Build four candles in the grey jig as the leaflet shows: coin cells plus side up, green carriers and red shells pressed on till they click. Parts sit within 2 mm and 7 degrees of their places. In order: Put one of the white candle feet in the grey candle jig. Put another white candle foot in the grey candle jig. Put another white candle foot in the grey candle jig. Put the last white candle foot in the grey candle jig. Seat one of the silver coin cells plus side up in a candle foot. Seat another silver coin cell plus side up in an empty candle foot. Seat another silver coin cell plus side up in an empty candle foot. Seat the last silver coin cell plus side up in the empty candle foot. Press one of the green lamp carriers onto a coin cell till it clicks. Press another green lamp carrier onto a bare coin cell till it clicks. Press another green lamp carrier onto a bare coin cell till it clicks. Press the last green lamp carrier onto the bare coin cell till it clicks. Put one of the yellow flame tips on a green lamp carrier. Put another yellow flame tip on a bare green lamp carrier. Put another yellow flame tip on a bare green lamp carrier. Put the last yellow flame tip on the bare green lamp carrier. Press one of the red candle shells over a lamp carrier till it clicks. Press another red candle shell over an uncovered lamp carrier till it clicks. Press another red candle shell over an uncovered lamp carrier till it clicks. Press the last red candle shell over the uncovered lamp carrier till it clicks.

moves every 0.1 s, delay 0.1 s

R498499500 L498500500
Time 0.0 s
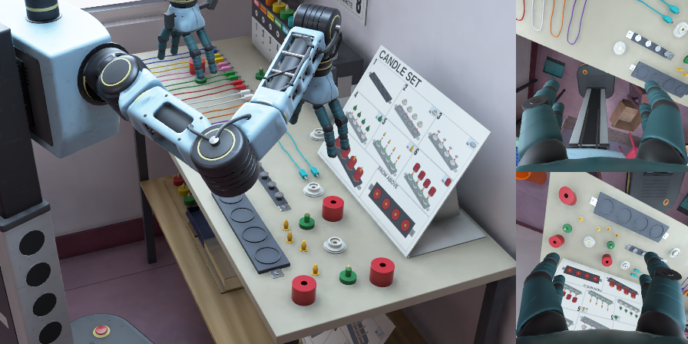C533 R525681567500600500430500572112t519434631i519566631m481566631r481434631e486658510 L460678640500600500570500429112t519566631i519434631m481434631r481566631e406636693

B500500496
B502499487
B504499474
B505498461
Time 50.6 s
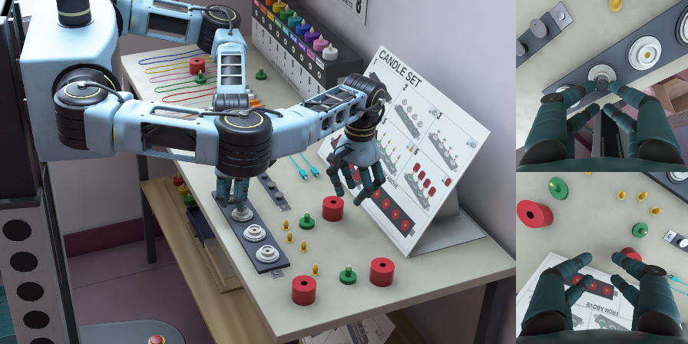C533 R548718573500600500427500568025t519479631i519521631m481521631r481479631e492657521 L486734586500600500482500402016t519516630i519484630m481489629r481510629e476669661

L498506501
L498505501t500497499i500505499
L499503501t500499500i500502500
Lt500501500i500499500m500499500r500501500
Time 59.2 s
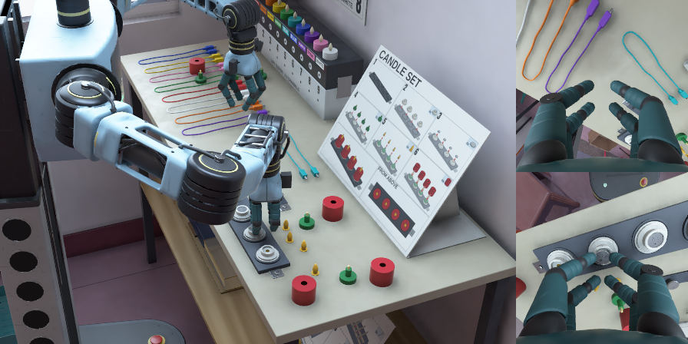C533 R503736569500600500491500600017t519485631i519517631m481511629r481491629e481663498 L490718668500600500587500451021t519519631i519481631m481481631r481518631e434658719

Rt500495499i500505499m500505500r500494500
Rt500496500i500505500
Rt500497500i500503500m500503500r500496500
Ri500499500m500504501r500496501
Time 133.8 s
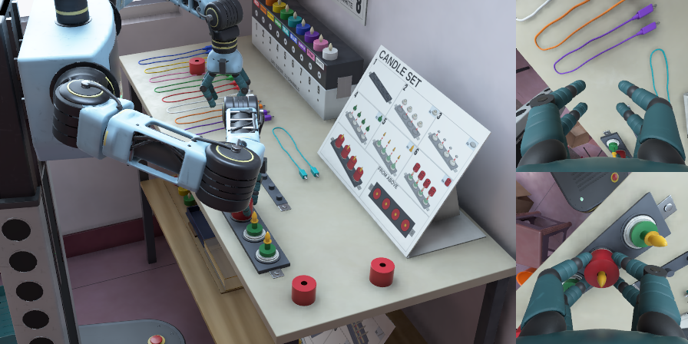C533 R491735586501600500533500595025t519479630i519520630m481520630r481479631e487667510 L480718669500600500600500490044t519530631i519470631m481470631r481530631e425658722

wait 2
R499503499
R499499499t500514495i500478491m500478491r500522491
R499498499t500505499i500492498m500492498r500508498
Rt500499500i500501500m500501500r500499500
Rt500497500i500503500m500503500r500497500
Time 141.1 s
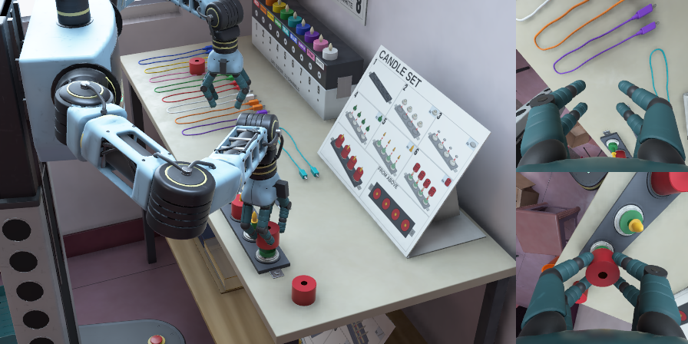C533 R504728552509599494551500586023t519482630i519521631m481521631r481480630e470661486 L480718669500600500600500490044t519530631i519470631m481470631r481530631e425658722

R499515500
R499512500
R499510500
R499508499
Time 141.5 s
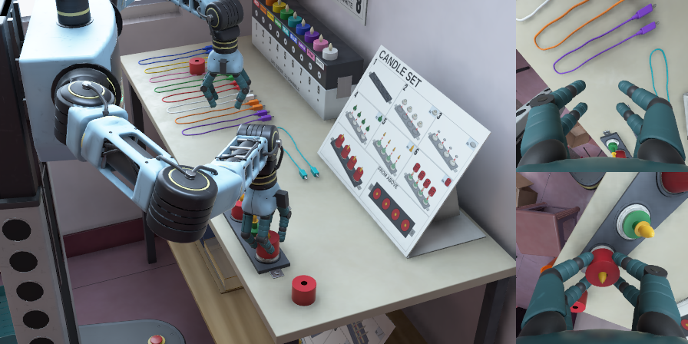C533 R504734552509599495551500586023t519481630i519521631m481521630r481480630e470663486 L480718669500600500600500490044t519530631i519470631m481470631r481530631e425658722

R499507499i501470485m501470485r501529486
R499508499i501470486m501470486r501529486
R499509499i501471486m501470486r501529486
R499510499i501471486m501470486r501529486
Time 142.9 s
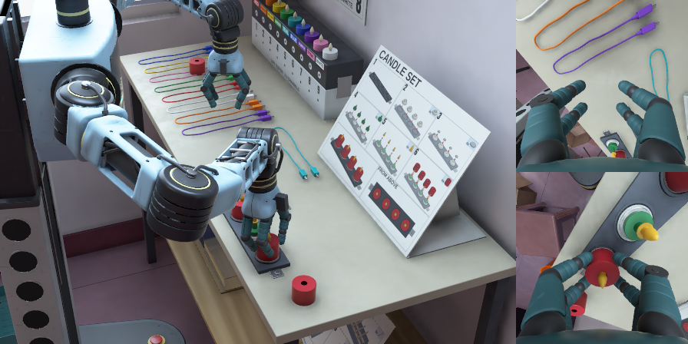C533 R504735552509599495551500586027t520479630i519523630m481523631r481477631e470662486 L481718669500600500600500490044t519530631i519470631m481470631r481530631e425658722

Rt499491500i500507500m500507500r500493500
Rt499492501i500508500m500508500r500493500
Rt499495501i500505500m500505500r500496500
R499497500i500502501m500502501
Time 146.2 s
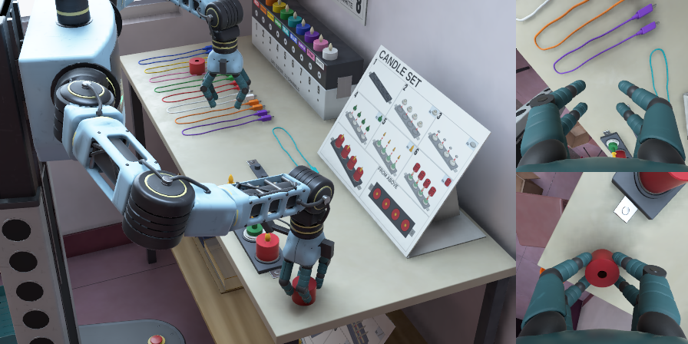C533 R521738525500600500551500586025t519480630i519520631m481521631r481479631e462661480 L480718669500600500600500490044t519530631i519470631m481470631r481530631e425658722

R496480505i500472486
R492468514
R487461524
R481460535
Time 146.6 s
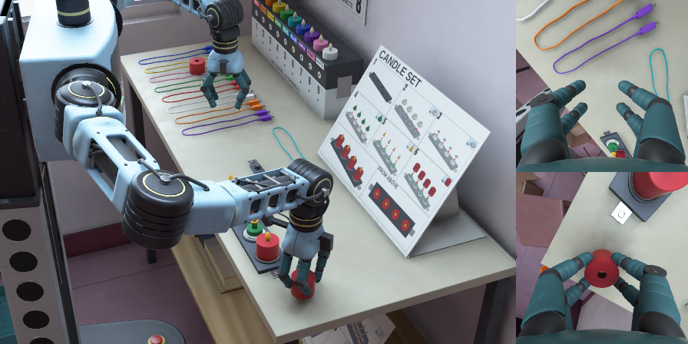C533 R520732527500600500551500586023t520481630i519520630m481520631r481479630e462659480 L480718669500600500600500490044t519530631i519470631m481470631r481530631e425658722

R476462543
R473466549
R471470553e521493515
R470476555e525493519
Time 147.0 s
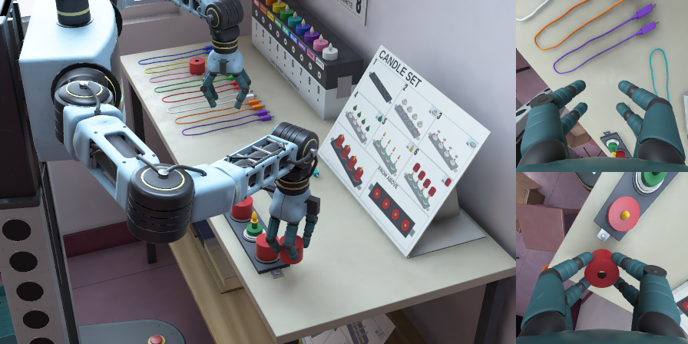C533 R513720540501600500551500586023t520481630i519520630m481520631r481479630e465657482 L480718669500600500600500490044t519530631i519470631m481470631r481530631e425658722

R469481557
R468487558
R468495556
R474511546
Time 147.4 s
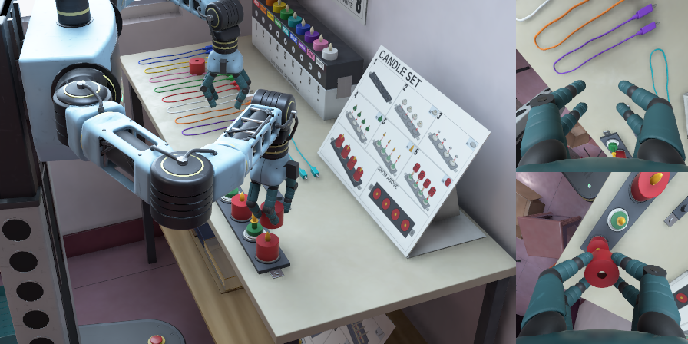C533 R504715558501600499551500586023t520481630i519520630m481520631r481479630e474656489 L480718669500600500600500490044t519530631i519470631m481470631r481530631e425658722

R480526533
R488534519
R493533508
R497522503
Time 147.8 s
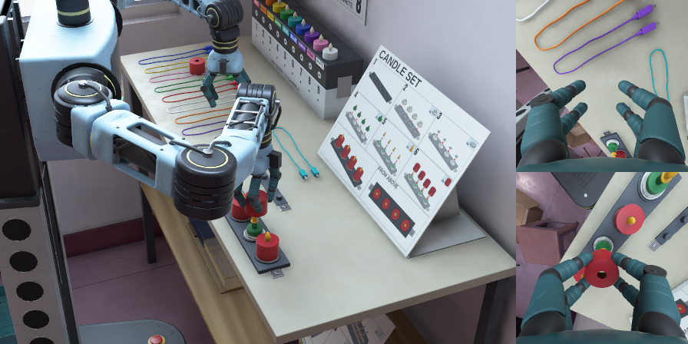C533 R498722569500600499551500586023t520481630i519520630m481520631r481479630e479660495 L480718669500600500600500490044t519530631i519470631m481470631r481530631e425658722

R498512500
hold
hold
hold
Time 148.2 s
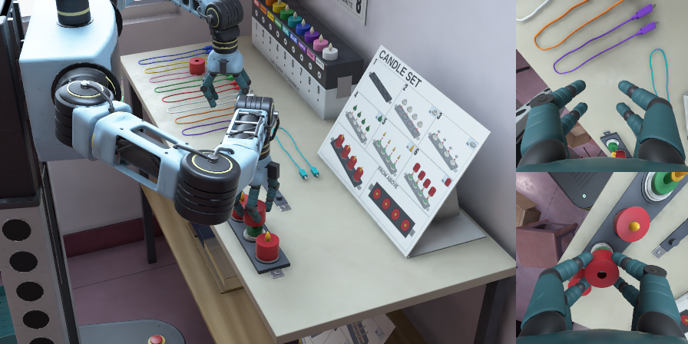C533 R498726569500600500551500586023t520481630i519520630m481520631r481479630e479661495 L480718669500600500600500490044t519530631i519470631m481470631r481530631e425658722

hold
R500507500
R500514500e502502503
R500518500
R499518499
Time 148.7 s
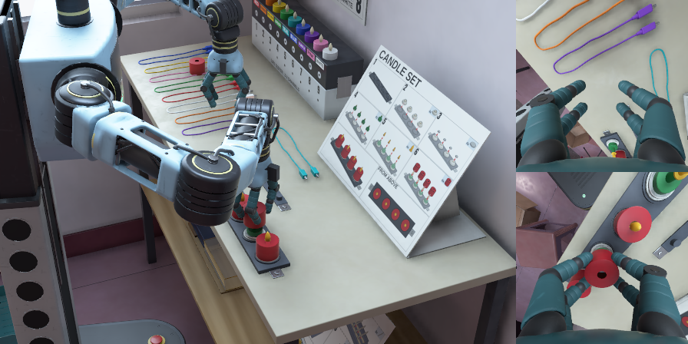C533 R498729569500600500551500586023t520481630i519520630m481520631r481479630e479662496 L480718669500600500600500490044t519530631i519470631m481470631r481530631e425658722

R499515499
R498513499t499517493i501472487m501471486r501529486
R499510499i501472487m501471486r501529486
R499508500i501472486m501471485r501529485
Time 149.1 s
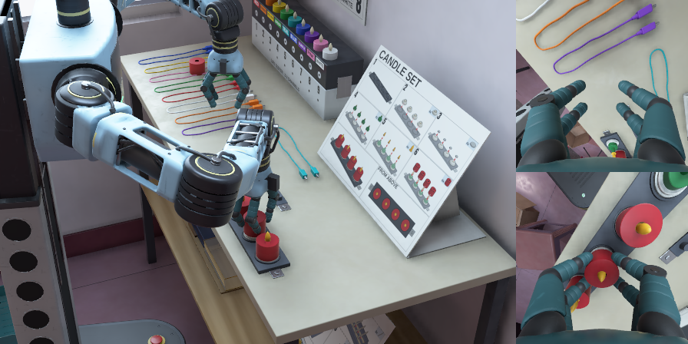C533 R498734569500600500551500586023t520480630i519520630m481520631r481479630e479664496 L480718669500600500600500490044t519530631i519470631m481470631r481530631e425658722

R499507500i501472486m501471485r501529485
R499507500i501472486m501471486r501529486
R499508500i501472487m501472486r501529486
R499509499i502473487m502472486r502529486
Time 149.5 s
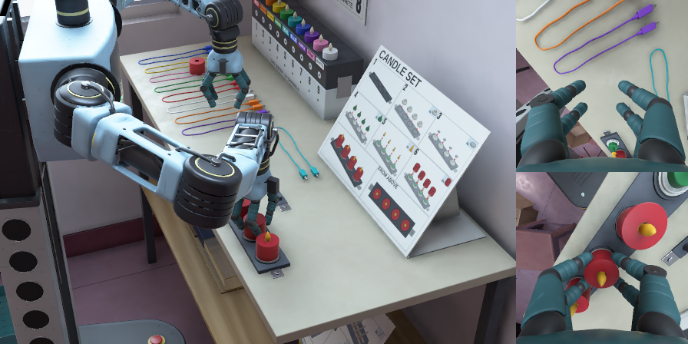C533 R498735569501600500551500586023t519480630i519520630m481520630r481479630e479664496 L480718669500600500600500490044t519530631i519470631m481470631r481530631e425658722

Ri502473487m502472486r502529486
hold
hold
R499503499
R499499499t499514495i500478491m500478491r500522491
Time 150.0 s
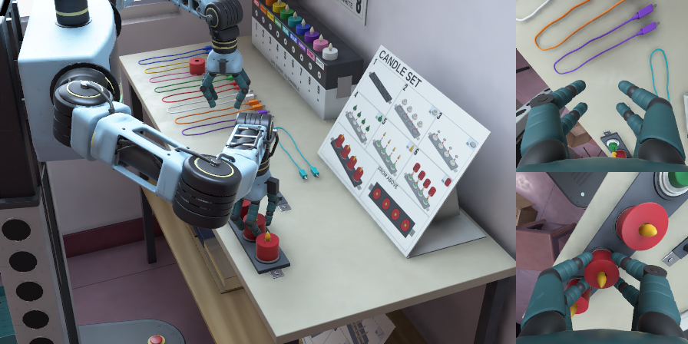C533 R498735569501600500551500586023t519480630i519520630m481520630r481479630e479664496 L480718669500600500600500490044t519530631i519470631m481470631r481530631e425658722

R499499499t500505499i500492498m500492498r500508498
R499499499t500499500i500501500m500501500r500499500
Rt500497500i500503500m500503500r500497500
Rt500495500i500504500m500504500r500496500
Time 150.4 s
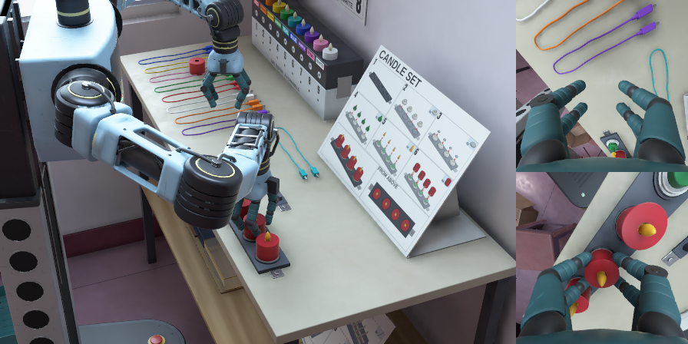C533 R498735569500600500551500586028t520478630i519522631m481522631r481477630e479664496 L480718669500600500600500490044t519530631i519470631m481470631r481530631e425658722

Rt499492500i500507500m500508500r500493500
Rt499492501i500508500m500509500r500492501
Rt499496501m500505501r500495501
R499497500i500502501r500498501 L499499501
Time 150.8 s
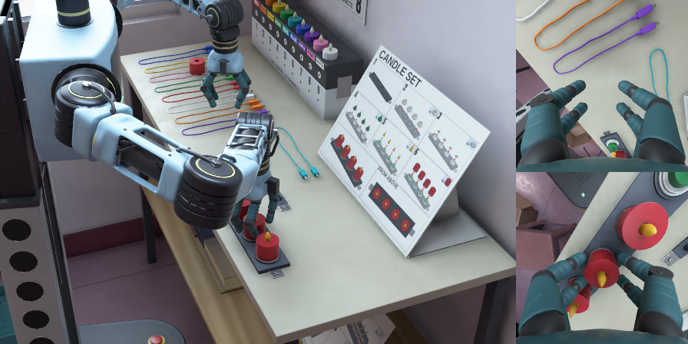C533 R498735569500600500551500586044t519470631i519530630m481530631r481470631e479664496 L480718669500600500600500490044t519530631i519470631m481470631r481530631e425658722

R500486500 L497494508
R500473498 L494490518
R499463491 L490489533
R499459481 L486491547
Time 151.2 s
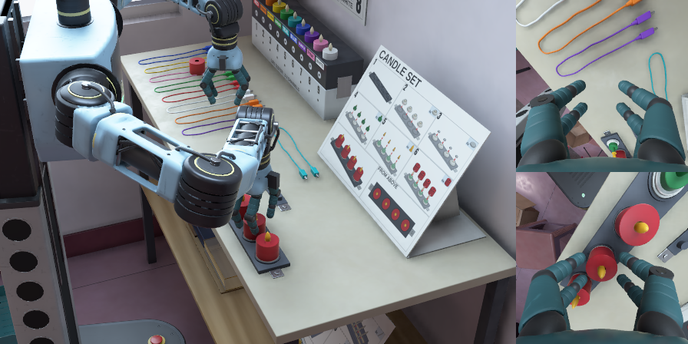C533 R498729568500600500551500586044t519470631i519530631m481530632r481470631e479662495 L479716674500600500600500490044t519530631i519470631m481470631r481530631e420657723

R499459469 L483495559
R499461458 L481499565
R499463450 L480502568
R499466446 L480504569501500500500
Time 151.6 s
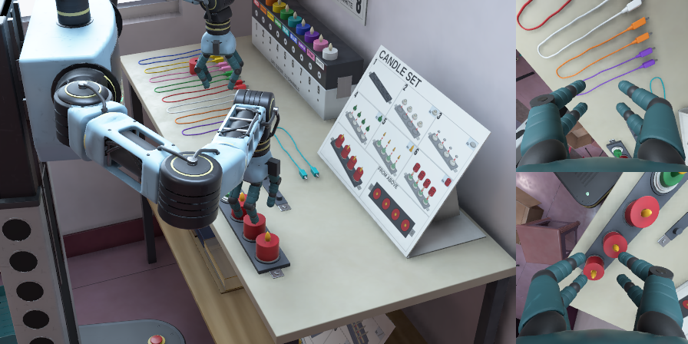C533 R498717559501600501551499586043t519470631i519530631m481530632r481470631e473658488 L475715690500600499600500490044t519530631i519470631m481470631r481530631e408655723

R499468444 L480506569e462496494
R499471442e453490472 L480507569e468498495
R499475443 L480509569
R499481446 L481510569
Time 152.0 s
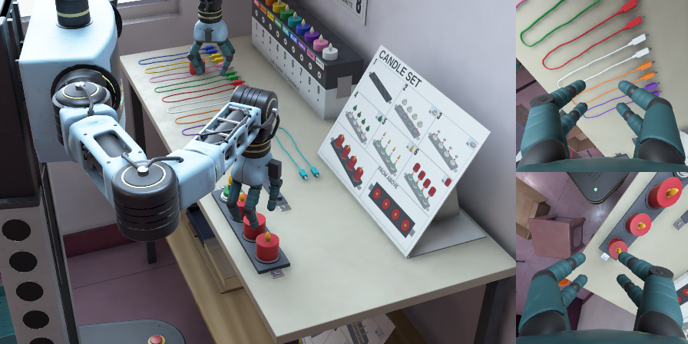C533 R498707542501600501551499586043t519470631i519530631m481530632r481470631e459655478 L469717712500600499600500490044t519530631i519470631m481470631r481530631e395653722

R499492454 L481512569
R499500465 L481513569
R499504478 L481515569
L481516568
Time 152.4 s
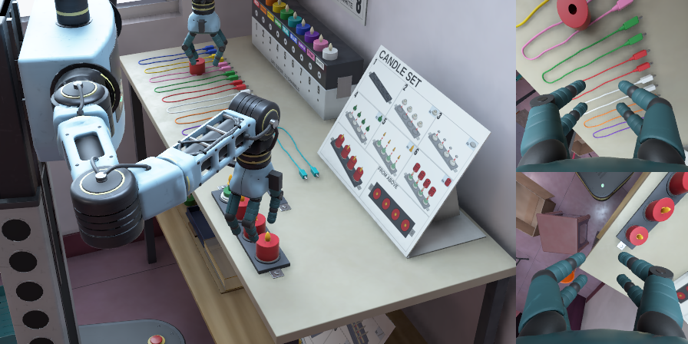C533 R498705528500600501551499586043t519470631i519530631m481530632r481470631e445654472 L463721737500600499600500490044t519530631i519470631m481470631r481530631e390652720

L481519564
L483520559
L486521547
L490520534
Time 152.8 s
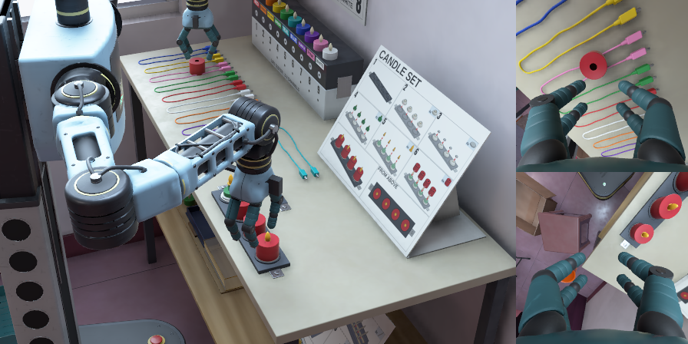C533 R498705527500600500551500586043t519470631i519530631m481530632r481470631e444654472 L458727756500600499600500490044t519530631i519470631m481470631r481530631e393652721

L494515520
hold
hold
hold
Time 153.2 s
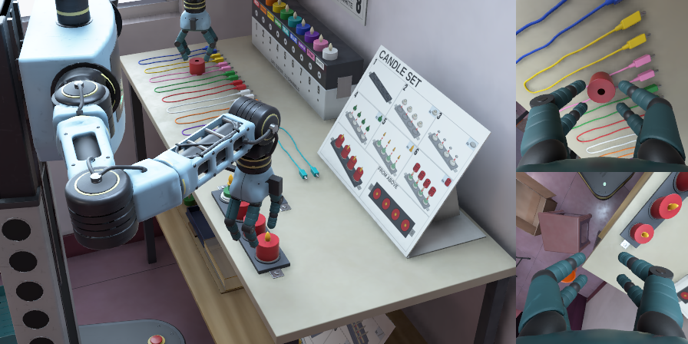C533 R498705527500600500551500586043t519470631i519530631m481530632r481470631e444654472 L456731761500600499600500490044t519530631i519470631m481470631r481530631e395653722

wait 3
L500499499
L500499498
hold
hold
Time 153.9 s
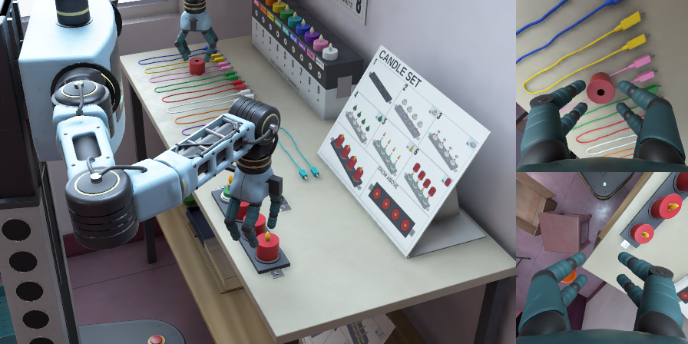C533 R498705527500600500551500586043t519470631i519530631m481530632r481470631e444654472 L457731761500600500600500490044t519530631i519470631m481470631r481530631e395653722

hold
L499509499
L498517500
L498521500
L498517500t500494500i500506500m500506500r500494500
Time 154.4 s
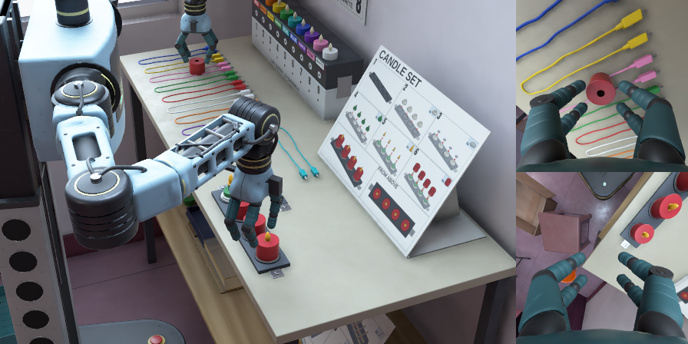C533 R498705527500600500551500586043t519470631i519530631m481530632r481470631e444654472 L457734761500600500600500490044t519530631i519470631m481470631r481530631e396654722

L498511499t500488500i500512500m500512500r500487500
L499506499t500488500i500512500m500512500
Lt500492500i500509500
Lt500494497i500511496m500511496r500490496
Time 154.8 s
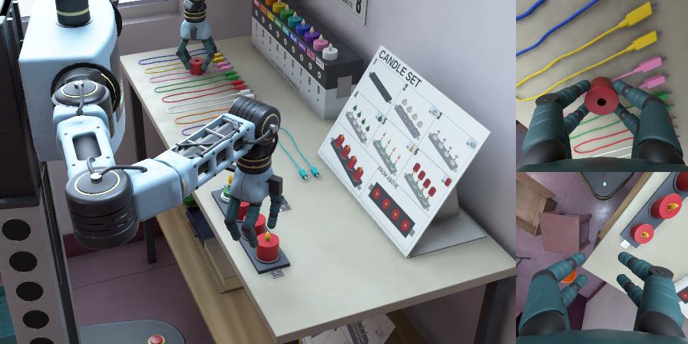C533 R498705527500600500551500586043t519470631i519530631m481530632r481470631e444654472 L456738761500600500600500490028t519522632i519477632m481477631r481522632e397654722

Lt500486493i500523490m500523490r500478490
L499500498t500480490i500531484m500531484r500470484
L501494491t500481492m500530486e492501499
L502486481t499482493i500528486m500529486r500471486e487499498
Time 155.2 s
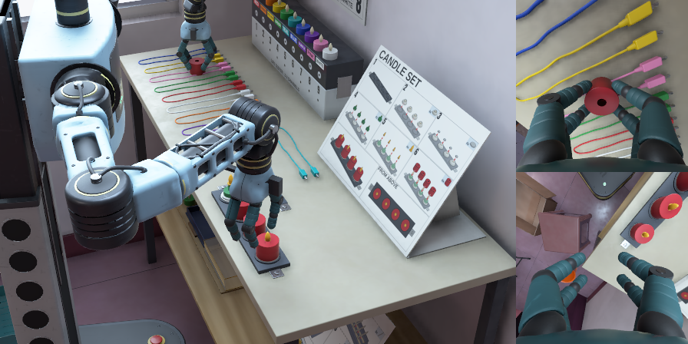C533 R498705527500600500551500586043t519470631i519530631m481530632r481470631e444654472 L456738761500600500600500490024t520520630i519480631m481479630r481520631e397654722

L505480465e482497496
L508477450e480496495
L510477439
L512478432
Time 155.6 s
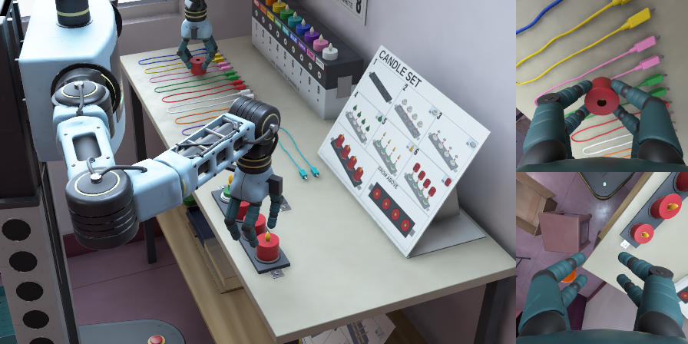C533 R497705527500600500551500586043t519470631i519530631m481530632r481470631e444654472 L458733750500600501600500490024t519520630i519479631m481479630r481520631e391653721

L512480429
L512481427
L512482426
L512483426
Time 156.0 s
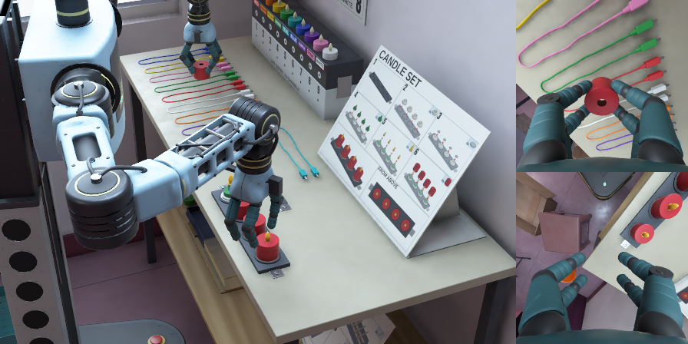C533 R498705527500600500551500586043t519470631i519530631m481530632r481470631e444654472 L462726728500600501600500490024t519520630i519480631m481479630r481520631e388652720

L512484425
L512484425
L512485425
L512486425
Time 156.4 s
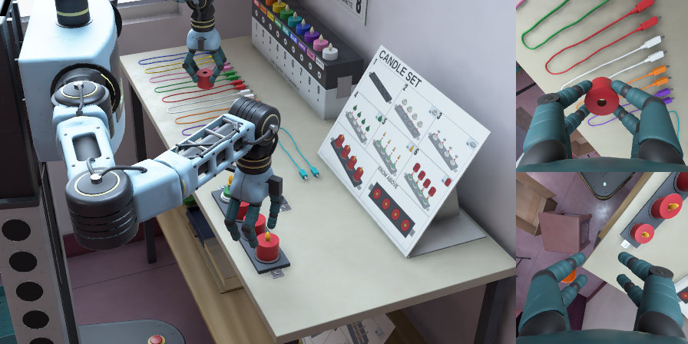C533 R498705527500600500551500586043t519470631i519530631m481530632r481470631e444654472 L466721705500600501600500490024t519520630i519480630m481479630r481520631e394652722

L512487425
L512488425
L512488425
L513488425e569508497
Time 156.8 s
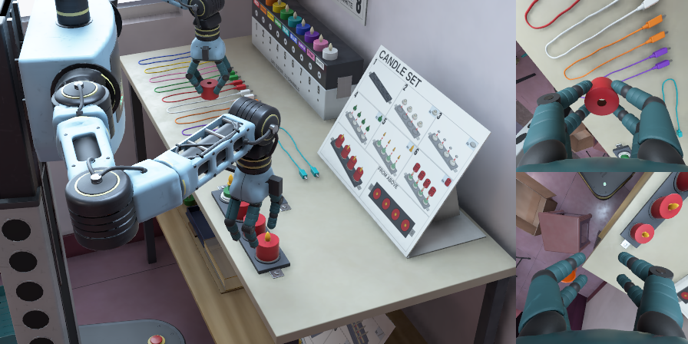C533 R498705527500600500551500586043t519470631i519530631m481530632r481470631e444654472 L470717682500600501600500490024t519520630i519480630m481479630r481520631e410655723

L512489425e575505490
L512490425
L512491426
L512492425
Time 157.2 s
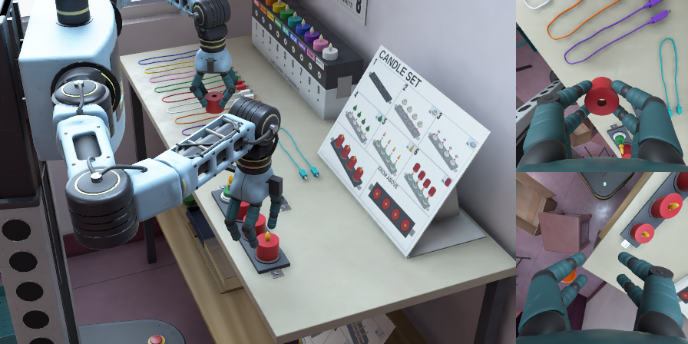C533 R498705527500600500551500586043t519470631i519530631m481530632r481470631e444654472 L475714658500600501600500490024t519520630i519480630m481479630r481520631e434657719

L512493425
L512494424
L512496424e565502444
L512498424e559499437
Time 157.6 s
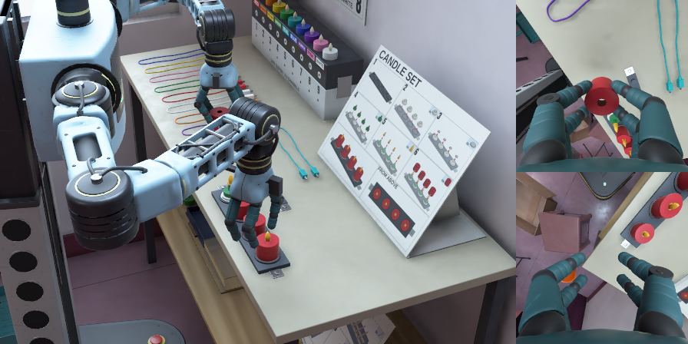C533 R498705526500600500551500586043t519470631i519530631m481530632r481470631e444654472 L479712635500600501600500490024t519520630i519480630m481479630r481520631e457659704

L512502424e551501434
L511508427
L509520439t499483494i501529486m501529486r501471486
L506533455
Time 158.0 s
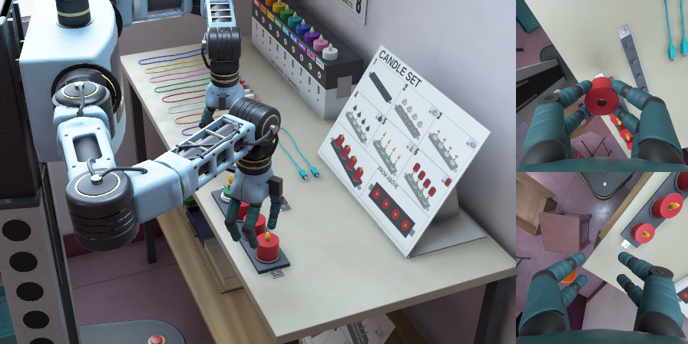C533 R498705526500600500551500586043t519470631i519530631m481530632r481470631e444654472 L483713611499600501600501490024t519520630i519480630m481479630r481520631e472660684

L504538474
L502536488i501528486m501529486r501471486
L500526496i501528486m501529486r501471486
Li501528486m501529486r501471486
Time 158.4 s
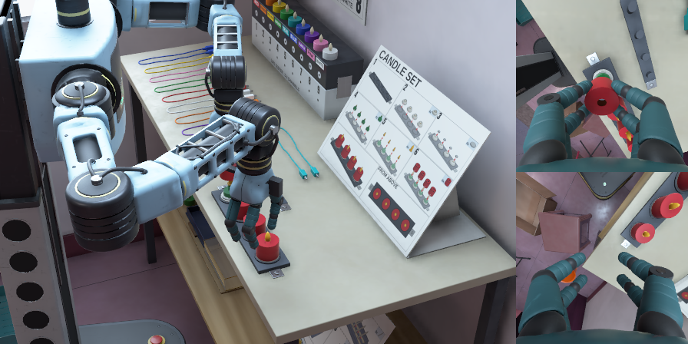C533 R498705526500600500551500586043t519470631i519530631m481530632r481470631e444654472 L484724602500600501600501490024t519520630i519480630m481479630r481520631e474665678

Li501528486m501529486r501471486
Li501528486m501529486r501471486
Li501528486m501529486r501471486
Li501528486m501529486r501471486
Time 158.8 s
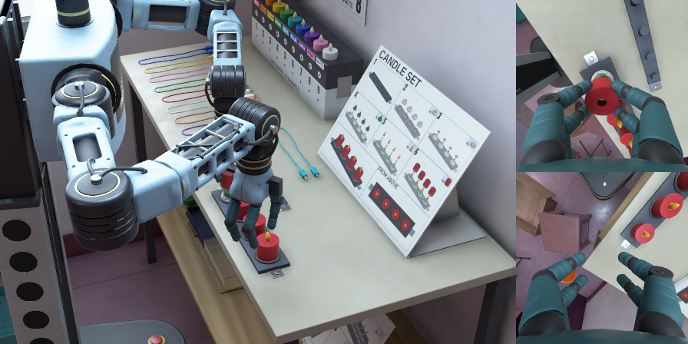C533 R498705526500600500551500586043t519470631i519530631m481530632r481470631e444654472 L484726602500600500600500490024t519520630i519480630m481479630r481520631e473666678

Li501528486m501529486r501471486
Li502528486m502529486r502471486
L499499502i502528486m502529486r502471486
Li502528486m502529486r502471486
Li502528486m502529486r502471486
Li502528486m502529486r502471486
L499500501i502528486m502529486r502471486
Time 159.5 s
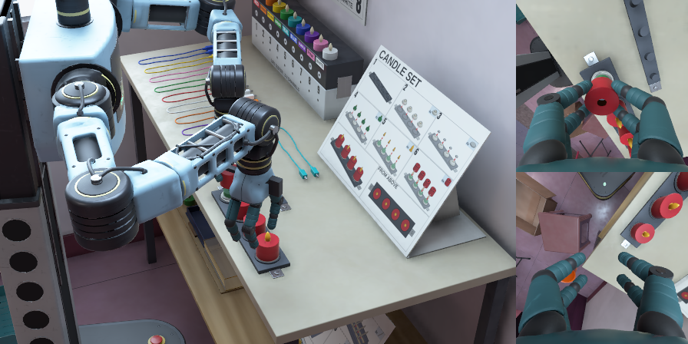C533 R498705526500600500551500586043t519470631i519530631m481530632r481470631e444654472 L484727602500600500600500490024t519520630i519480630m481479630r481520631e473666678

Li502528486m502529486r502471486
Li502528486m502529486r502471486
Li502528486m502529486r502471486
L499503501i502528486m502529485r502471486
L499510501i502528486m502529485r502471486
L499516501t498483494i502528486m502529486r502471486
L499518501i502528486m502529486r502471486
L499517501i502528486m502529486r502471486
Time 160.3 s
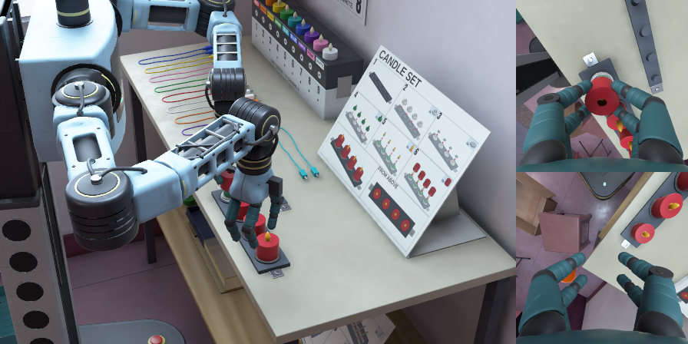C533 R498705526500600500551500586043t519470631i519530631m481530632r481470631e444654472 L485730603500600500600500490024t519520630i519480630m481479630r481520631e473668678

L499514501i502528486m502529486r502471486
L499511501i502528487m502529486r502471486
L499509501i502528487m502529486r502471486
L499508501i502528487m502529486r502471486
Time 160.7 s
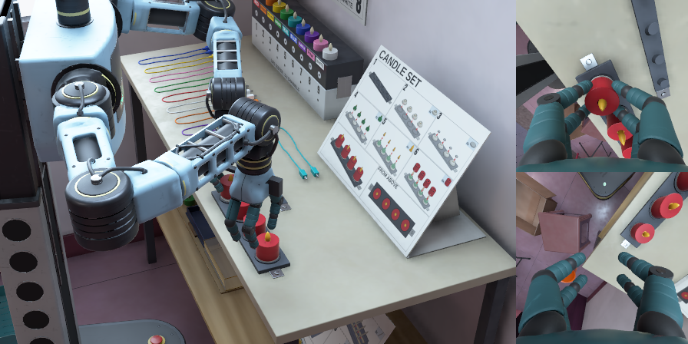C533 R498705526500600500551500586043t519470631i519530631m481530632r481470631e444654472 L485734603500600500600500490024t519520630i519480630m481479630r481520631e473669677

L499507500i502528486m502529486r502471486
L499508501t499483494i502528486m502529486r502471486
L499509501i502528486m502529486r502471486
L499509501i502528487m502529486r502471486
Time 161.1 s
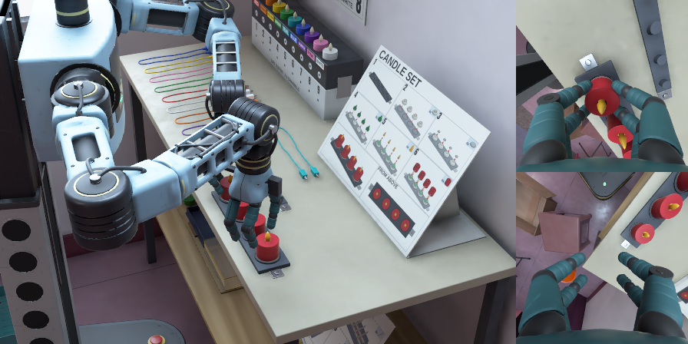C533 R497705526500600500551500586043t519470631i519530631m481530632r481470631e444653472 L484735602500600500600500490024t519520630i519480630m481480630r481520631e473670677

Lt500482493m500528487
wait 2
L499503501
L499499501t499487495i500522491m500522491r500478490
L499499501t500495499i500508498m500508498r500492498
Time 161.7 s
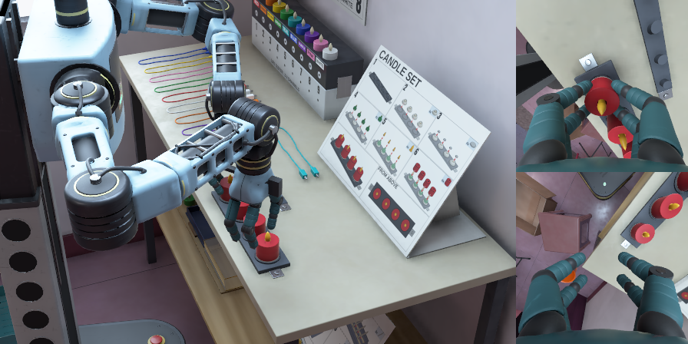C533 R498706526500600500551500586043t519470631i519530631m481530632r481470631e444654472 L484735602500600500600500490024t520520630i519480630m481480630r481520631e473670677

L499499501t500501500i500499500m500499500r500501500
Lt500503500i500497500m500497500r500503500
Lt500505500i500496500m500496500r500504500
Lt499508500i500493500m500493500r500508500
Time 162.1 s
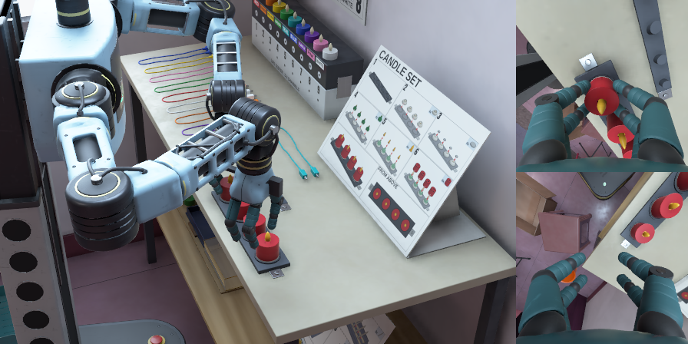C533 R498705526500600500551500586043t519470631i519530631m481530632r481470631e444654472 L485735602500600500600500490030t520523630i519477630m481476630r481523631e473670677

Lt499508501i500492500m500493500r500509500
Lt499504501i500495500m500496500r500505500
L499498501
L499491501
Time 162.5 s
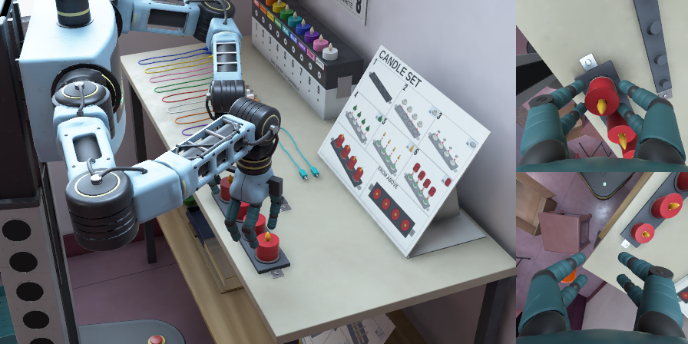C533 R498705526500600500551500586043t519470631i519530631m481530632r481470631e444654472 L484735602500600500600500490044t519530631i519470630m481470630r481530631e473670677

L499482502
L500471509
L501463517
L503458529
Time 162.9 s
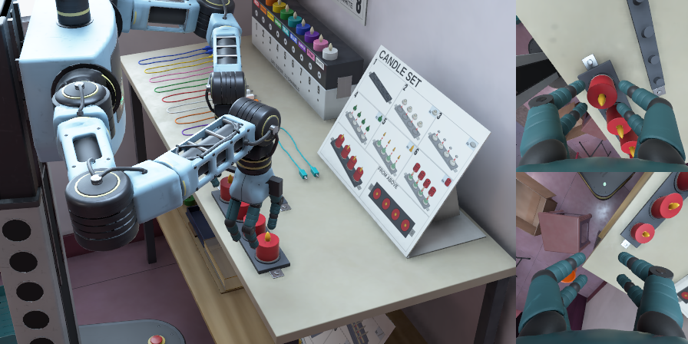C533 R498705526500600500551500586043t519470631i519530631m481530632r481470631e444654472 L485727604500600500600500490044t519530631i519470630m481470630r481530631e472666680

L504456539
L506456547
L506458551
L506460553
